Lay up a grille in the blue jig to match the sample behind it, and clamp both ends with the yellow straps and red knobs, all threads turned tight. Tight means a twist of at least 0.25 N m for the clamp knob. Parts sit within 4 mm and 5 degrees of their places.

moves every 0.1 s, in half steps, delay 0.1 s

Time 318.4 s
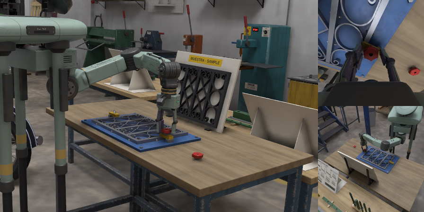C512 R514612655500600500588500453045e470550734

R500500500500536500460
R500500500500566500461
R500500500500594500500e507526505
R500500500500604500500
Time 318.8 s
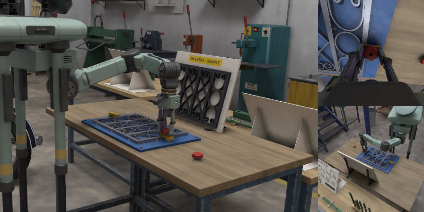C512 R514612654500600500557500418037e471553734

R500500500500608500500e507524503
R500500500500608500500
R498500500500608500500e505524503
R498500500500610500500
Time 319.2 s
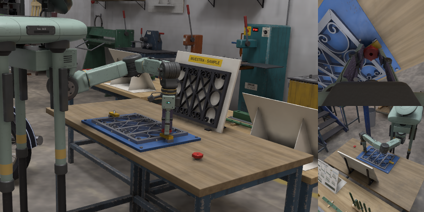C512 R514612654500600500479500402037e473559734

R498500502500608500500e504520501
R498500502500608500500
R500500502500610500500e503520503
R500500502500608500500
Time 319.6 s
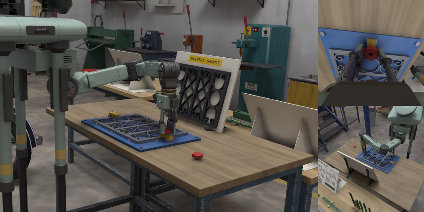C512 R514612654500600500414500448037e474563734

R500500502500608500500e502516502
R500500502500608500500
R500500502500608500500e502512500
R500500502500610502500
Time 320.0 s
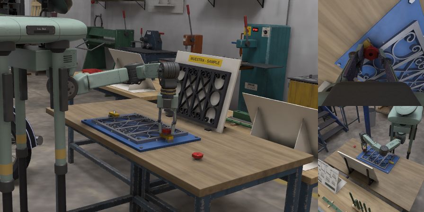C512 R514612654501600500404501527037e474567734

R500500502500610502500e502504498
R500500502500608502500e496480501
R500500502500608500500
R502500502500608500500e502508500
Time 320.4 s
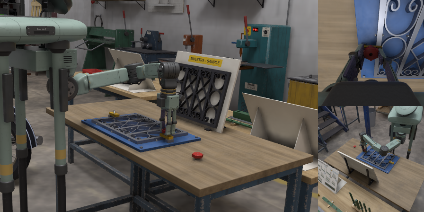C512 R514612654500600499454501589037e474567735

R502500502500604500500
R502500502500576500500e502504498
R502500502500548500500
R502500502500534500500
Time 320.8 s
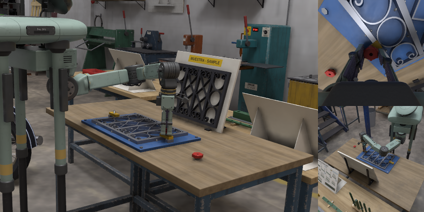C512 R514612654500600499510501599037e474568735

R502500502500530500500
R502500500500530500500e498486500
R502500500500532500500e494466501
R502500500500532500500
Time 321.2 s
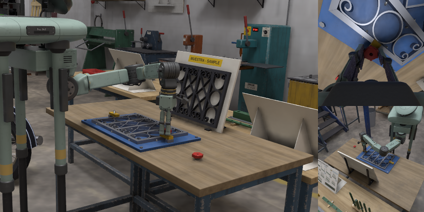C512 R514612654500600499532501595037e474566735

R502500502500530500500
R502500502500520500500
hold
hold
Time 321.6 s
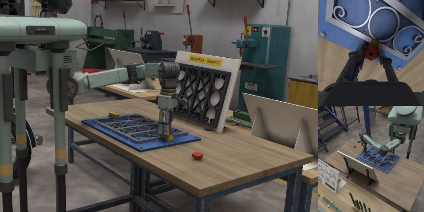C512 R514612655500600499544501590037e474566735

R500500500500500500500
hold
hold
hold
R500500500500500500512
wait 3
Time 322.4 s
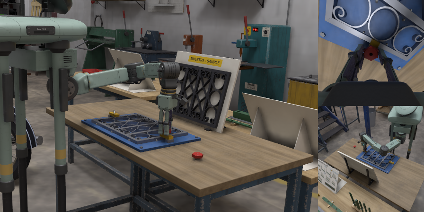C512 R514612655500600500544500590046e474566735

hold
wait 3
R500498500500502500500
hold
hold
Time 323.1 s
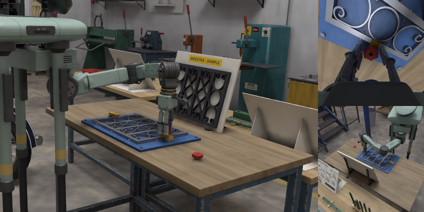C512 R514612655500600499545501589049e474566735

hold
R500486500
R502474498500498500500
R511472483500488500500
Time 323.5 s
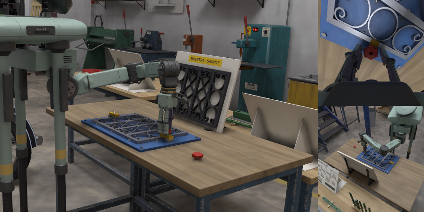C512 R514609654500600499544501590049e474565734

R523480466500472500500
R538492442500450500500e527478439
R549498424500430500500e533480419
R553498416500420500500e533484409
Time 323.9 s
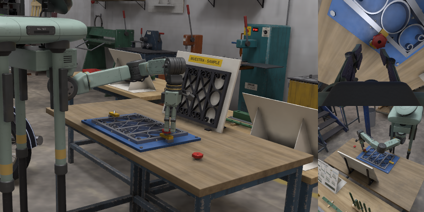C512 R521607643499600499510501600049e480561721

R552500419500418498500e527486410
R552500421502416498500e522490407
R551500423502418498500e518496406
R554504418500418498500e512496399
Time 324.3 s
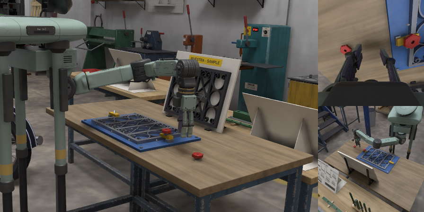C512 R532607626499600500451499587049e485559701

R554510418500420498500
R544516431499434496500
R532524450499450496500
R521524473500470498500
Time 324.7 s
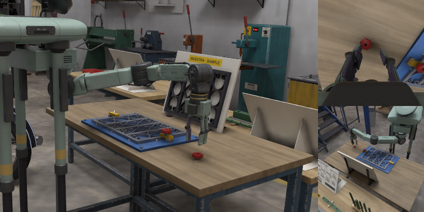C512 R542610611499600500415499553049e486561681

R510518488500486498500
R502508498500494498500
hold
hold
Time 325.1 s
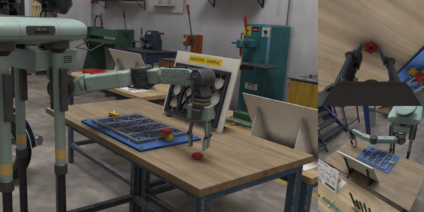C512 R543612609500600500412500547049e486562679

hold
hold
R502510500
R502520500500498500500
R502528500
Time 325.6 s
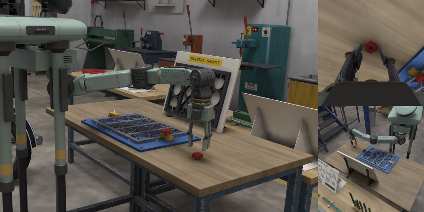C512 R543614609500600500412500547049e486563679

R500532502e503510505
R500530500e501508506
R500524500
R500514500
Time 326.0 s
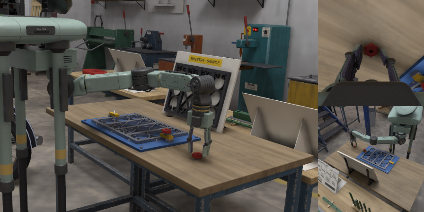C512 R543620609500600500411500546049e486565680

R500508500
hold
hold
hold
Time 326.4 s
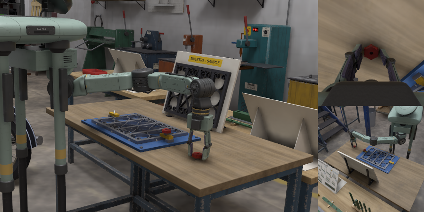C512 R543622609500600500411500546049e487566680

R500500500500500500460
R500500500500500500460
R500500500500500500460
R500500500500500500460
hold
